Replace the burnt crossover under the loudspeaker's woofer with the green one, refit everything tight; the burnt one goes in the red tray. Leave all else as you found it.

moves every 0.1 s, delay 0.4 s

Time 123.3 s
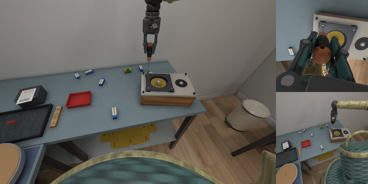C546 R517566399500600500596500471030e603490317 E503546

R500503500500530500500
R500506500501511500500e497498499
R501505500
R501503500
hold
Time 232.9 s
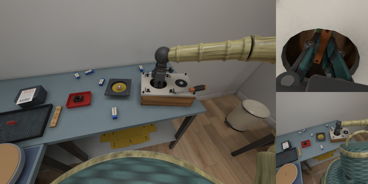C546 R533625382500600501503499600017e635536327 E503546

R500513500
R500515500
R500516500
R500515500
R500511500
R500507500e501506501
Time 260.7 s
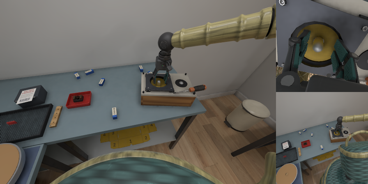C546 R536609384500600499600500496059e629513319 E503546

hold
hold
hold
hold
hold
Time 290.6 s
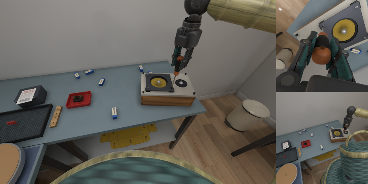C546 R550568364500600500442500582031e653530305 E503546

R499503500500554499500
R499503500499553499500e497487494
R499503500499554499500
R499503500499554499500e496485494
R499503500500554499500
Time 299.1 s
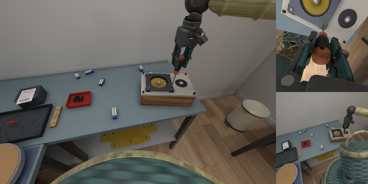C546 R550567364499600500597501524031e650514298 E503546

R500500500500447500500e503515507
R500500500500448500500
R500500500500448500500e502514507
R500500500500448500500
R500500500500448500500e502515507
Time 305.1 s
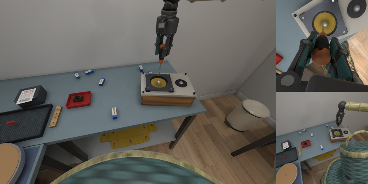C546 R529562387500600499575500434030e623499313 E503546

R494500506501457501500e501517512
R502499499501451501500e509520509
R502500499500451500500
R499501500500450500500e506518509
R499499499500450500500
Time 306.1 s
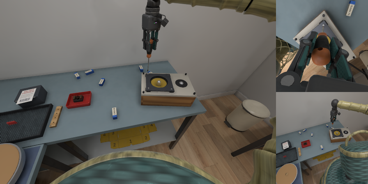C546 R517562399500600500579500562030e614513329 E503546

R500500500500450501500
R500500500500450501500e503515506
R500499500500454500500
R499500500500471500500e500509504
R499500500500490500500
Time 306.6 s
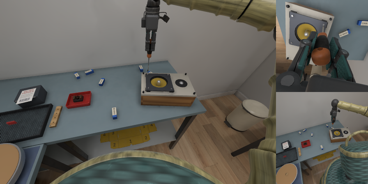C546 R517562399500600499487501599030e616522334 E503546

hold
R500499499500500500500
R500501499
R500506500
R500511500
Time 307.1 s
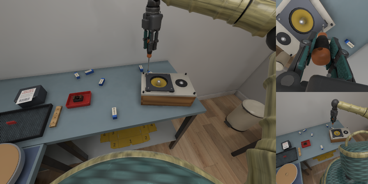C546 R517562399500600500445501584030e617526335 E503546

R500513500
R500511500
R499507500
R499503500500500500500
hold
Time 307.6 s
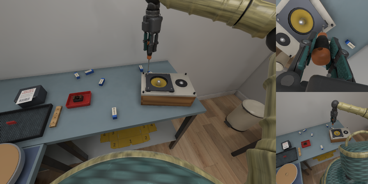C546 R517566399501600500445501584030e617528335 E503546

R500503500
R500503500500503500500
R500503500500521500500e500499500
R499503500500541500500
R499503500500551500500e500489495
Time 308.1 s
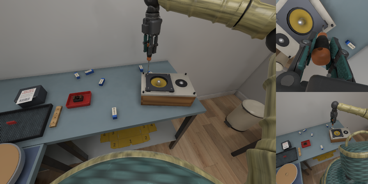C546 R517567399501600500445500584030e618528336 E503546

R499502499500552500500
R499502500500552500500e498487495
R499502500500552499500
R499502500499552499500e496486494
R500502500500552500500e497487494
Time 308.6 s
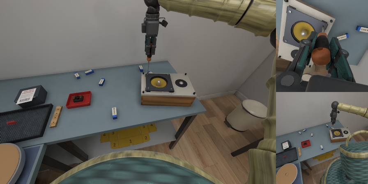C546 R517568399500600500512500599030e617523334 E503546

R500502500500552500500
R500502500500552500500e496484493
R499502500500552499500
R499502500499553499500e493483493
R499502500499552499500
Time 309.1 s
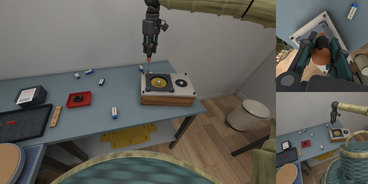C546 R517568399499600500584501554030e616517331 E503546

R499502500500551499500e492482492
R499502501500552499500
R500502501499552499500e490481491
R500502501500552500500e490482491
R500502500500548499500
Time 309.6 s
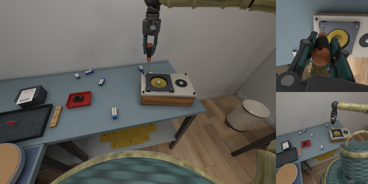C546 R517568399499600500592501461030e613507326 E503546

R500498500500530499500e491486494
R500495500500511499500
R501494501
hold
R499499500500500500500
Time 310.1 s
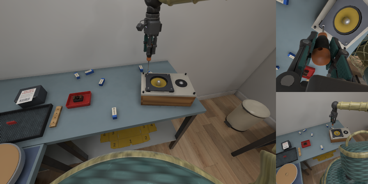C546 R517568399499600501525501403030e608497321 E503546

R499500500
R499500500500496500500
R499499499500478500500e505510505
R499499499500459500500
R500500500500449500500e511521511
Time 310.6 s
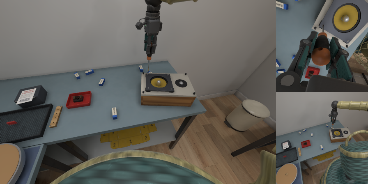C546 R517567399499600500521501402030e607495320 E503546

R500500500500447500500
R500500499500448501500e510521511
R499499499500448501500e509522510
R500500500500447500500
R500501500500447500500e506519509
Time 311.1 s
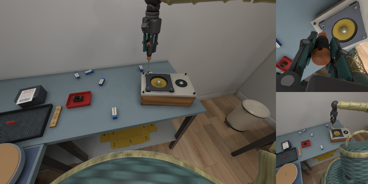C546 R517566399500600500574500433030e610501323 E503546

R499499499500448500500
R500500499500447500500e505518509
R501500499500447500500
R501500500500448500500e504518508
R500500500500448500500
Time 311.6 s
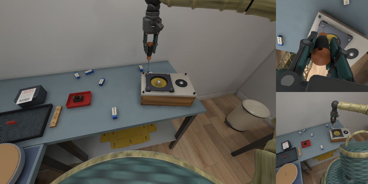C546 R517566399499600500597501524030e615511328 E503546

R500500500500448500500e502516507
R500499500500447500500
R500500500500447500500e502516507
R499500500500448500500
R499500500500447500500e501517507
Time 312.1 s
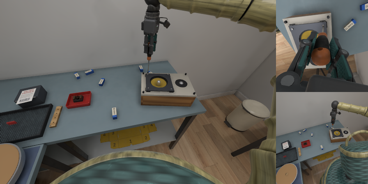C546 R517566399500600500524500597030e617522333 E503546

R500499500500447500500
R500500501499448500500e501514505
R499499500499448500500
R499500500500447501500e500513505
R499500500500447501500e501515505
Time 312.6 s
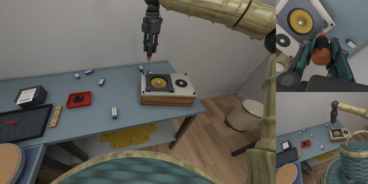C546 R517566399501600500432500573030e618530336 E503546

R500501500500451500500
R499504500500470500500
R499506500500489500500e501499499
R500505500
hold
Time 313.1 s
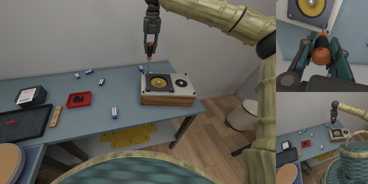C546 R517567399500600500401500485030e618536339 E503546

hold
hold
R499503500500522499500
R499503500500544499500e499490497
R499503500500553499500
R500503500500554500500e500490496
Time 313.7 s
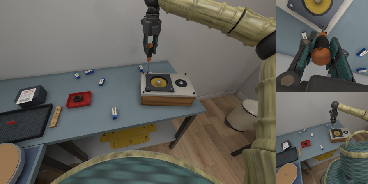C546 R517568400500600500403500475030e618536339 E503546

R500503500500554500500
R500503500500553500500e500488495
R499503500500554499500e499488495
R499503500500554499500
R499503500500554500500e499486494
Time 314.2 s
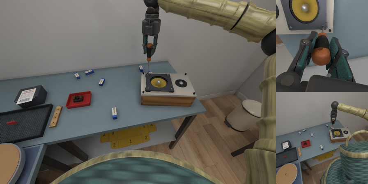C546 R517568399500600500415500553030e618529336 E503546

R499503500500553500500e499488495
R499503500500553499500e498487494
R499503500500554499500
R499503500500554499500e497484493
R500503500500554500500
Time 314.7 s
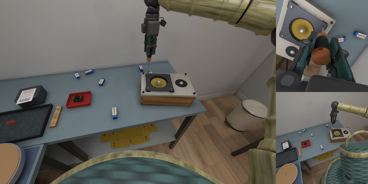C546 R517568399500600500498500600030e617522333 E503546

R500503500500554500500e496485493
R499503500500554499500
R499503500499553499500e493483493
R499503500499553500500
R499503500500554500500e492483492
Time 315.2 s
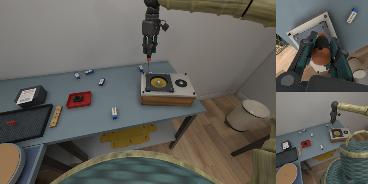C546 R517568399499600500582501557030e615513329 E503546

R499503500500554500500
R499503501500553500500e490482492
R499503501500553500500
R499503501500553500500e487480491
R500503501500550499500
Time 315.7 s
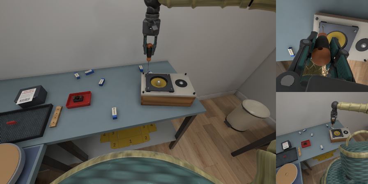C546 R517568399500600500596501472030e612505326 E503546

R500499501500532499500e492488493
R500496501500509500500
R501495500500481500500
R501496500500459500500e511515508
R499499499500449500500e514521511
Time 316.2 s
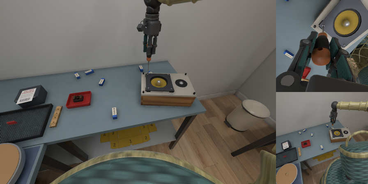C546 R517568400499600500531500405030e605494320 E503546

R499501500500447501500
R500500500500448501500e511521510
R499499499500448500500e510522511
R500500499500448500500
R500500500500448500500e507519509
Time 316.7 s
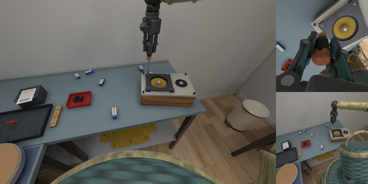C546 R517567399500600500574500432030e610501323 E503546

R499500499500447500500
R500500499500447500500e506519509
R500500500500447501500
R500500500499448501500e505518508
R500499500500447500500
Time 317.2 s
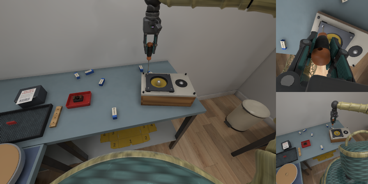C546 R517566399500600500597500524030e614511328 E503546

R500500500500447500500e503517507
R500500499500448500500
R500501500500448500500e503517507
R499499500500448500500
R499500500500447500500e502515506
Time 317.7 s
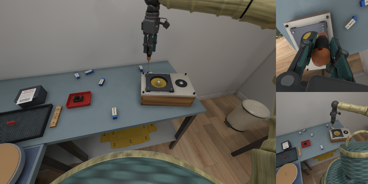C546 R517567399500600500533500594030e616520332 E503546

R500500500500447501500
R500500500500447501500e501515506
R500499500500448500500e500515506
R499500500500448500500
R499500500500448500500e500513505
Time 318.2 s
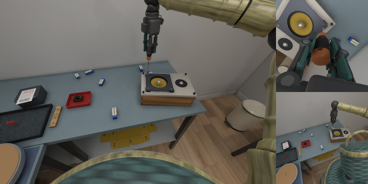C546 R517567399501600500439500579030e618528336 E503546

R500500500500451500500
R500504500500469500500
R499507500e501499499
R499505500e501496498
R500503500500500500500
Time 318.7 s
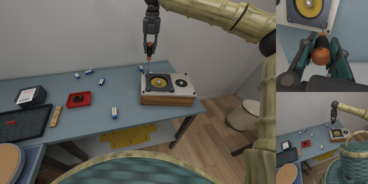C546 R517566400500600500400500503030e618534338 E503546

R500503500
hold
R499503500500504500500
R499503500500522500500
R500503500500542500500e500492497
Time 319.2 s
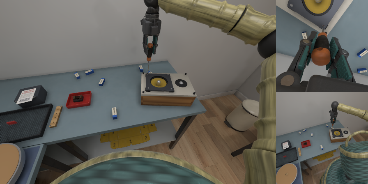C546 R517568400500600501403500475030e618534338 E503546

R500503500500552500500
R500503500500554500500e499489496
R499503500500554500500
R499503500500553500500e498488496
R499503500500553500500
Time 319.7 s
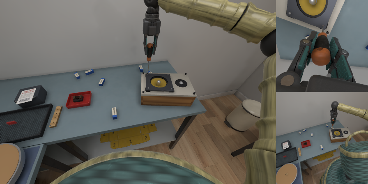C546 R517568400500600501401500516030e618530337 E503546

R499503500500553500500e498487495
R499503500500554500500e499488495
R499503500500554499500
R499503500500554499500e497485493
R499503500500554499500
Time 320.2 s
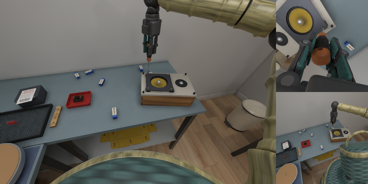C546 R517568399500600500450500587030e617524334 E503546

R500503500500554500500e497486493
R500503500500554500500
R500503500500553500500e495484493
R499503500499553500500
R499503500499553500500e493483493
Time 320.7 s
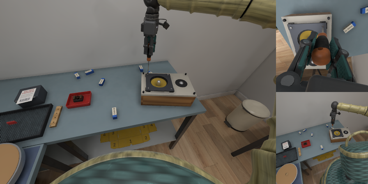C546 R517568399500600500546500589030e615516331 E503546

R498503500500554499500e492483493
R499503500500554500500
R499503500500553500500e490481491
R499503501500553500500
R499503501500553500500e487480490
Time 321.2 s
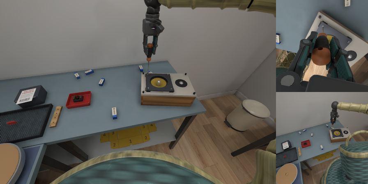C546 R517568399499600500599501511030e613507326 E503546

R499503501500554500500
R500502501500550500500e486481490
R500499501500532500500
R500495501500508500500
R500495500500480500500e506507504
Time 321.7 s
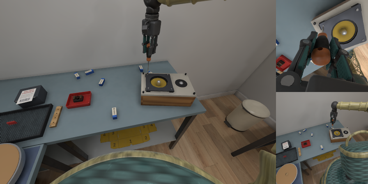C546 R517568400500600500564500423030e607496321 E503546

R500497499501458500500e513517509
R500500500500449500500
R500500500500448500500e513522512
R499500499500448500500
R500500499500448501500e512522511
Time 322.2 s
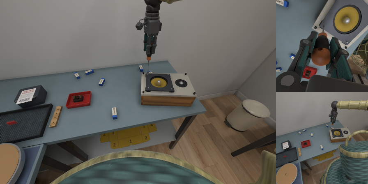C546 R516567400500600500534500406030e604491319 E503546

R500499499500448501500
R500500500500447500500e509521510
R500500499500447500500
R500500499500447500500e506520510
R500500500500448500500
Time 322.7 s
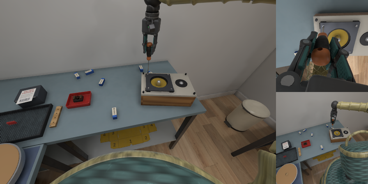C546 R517567399499600500599501485030e612505325 E503546

R500501500500448500500e504518509
R500500500500448500500
R500500500500447500500e504518508
R500499499500448500500
R500500500500448500500e503517507
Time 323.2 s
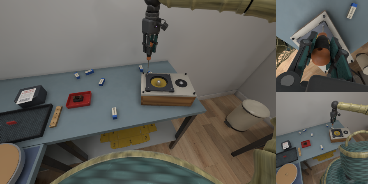C546 R517567399500600500567500574030e615515330 E503546

R500499500500447500500
R500500500500447500500e502516507
R500500500500447500500
R499500500500447501500e501514506
R499499500499448500500e501515506
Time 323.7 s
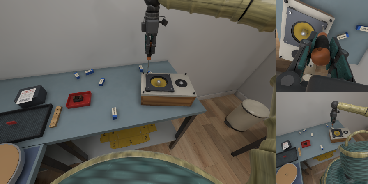C546 R517567399500600500475500597030e617523334 E503546

R500500500500448500500
R499500501500447500500e501514505
R499500500500451500500
R499505500500470500500
R500507500500489500500e501499499
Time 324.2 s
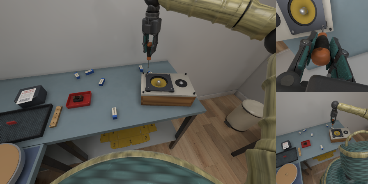C546 R517567399500600500409500541030e617530336 E503546

R500505499e501497498
Re501499499
hold
hold
R500503500499522500500
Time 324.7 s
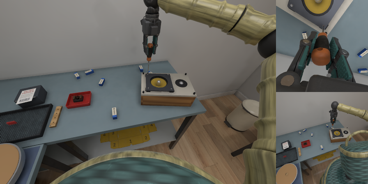C546 R517568400501600501403501476030e618534338 E503546

R500503500499544500500e499489496
R499503500500553500500e499489496
R499503499500554499500
R499503500500554500500e499487495
R499503500500554500500
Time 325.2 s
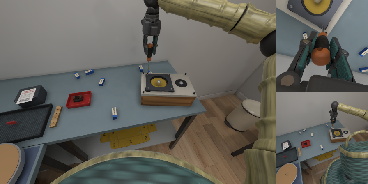C546 R517568400500600501401500488030e618532337 E503546

R499503500500554500500e498488495
R499503500500553500500
R499503500500553500500e498487494
R499503500500554500500
R499503500500554499500e497485494
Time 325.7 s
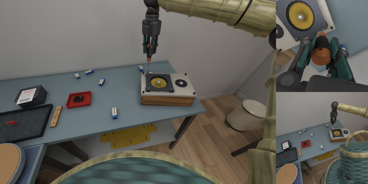C546 R517568399501600500435501576030e617524334 E503546

R499503500500554499500
R500503500500554500500e495484493
R500503500500554500500
R499503500499554500500e493483493
R499503500499554499500e492484494
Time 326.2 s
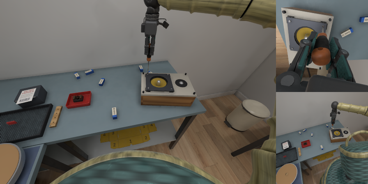C546 R517569399500600500536500593030e615514330 E503546

R498503500499553499500
R499503500499554500500e491481491
R499503500500554500500e491482491
R499503500500554500500
R499503501500553500500e487480490
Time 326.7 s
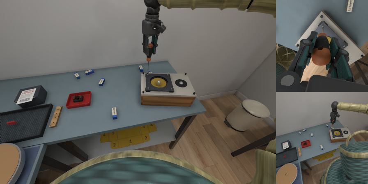C546 R517568399500600500595500530030e612507326 E503546

R499503501500553500500
R500503501500554500500e485480489
R500503501500551500500
R500499501500532500500
R500496501500508499500
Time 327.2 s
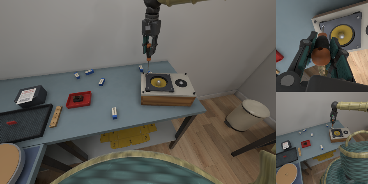C546 R516568400500600500578500437030e606495321 E503546

R500495500500480500500e508508505
R500496499500458500500e517519511
R501499500500449500500e518523513
R499501500500448501500
R499500499500448501500e513521511
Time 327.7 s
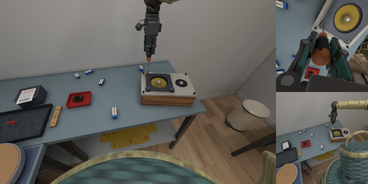C546 R516567400500600500527500404030e602488317 E503546

R499499499500447500500e512522511
R500500500500447500500
R500501500500448500500e510520510
R500500499500448500500
R500500499500448500500e508520509
